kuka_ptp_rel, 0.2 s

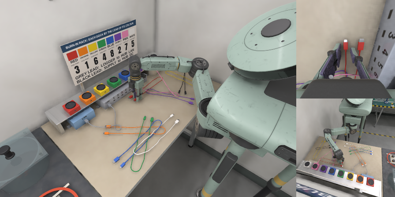R joints 57 101 -81 105 102 -96 -42, 709 -31 870, 0 0 -100, 100 2 0, 27. Torso joints 582. Base. Camera 123 525 1582, 49 -56 -67, -76 -66 -1

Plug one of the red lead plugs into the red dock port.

GRIP(6.5)
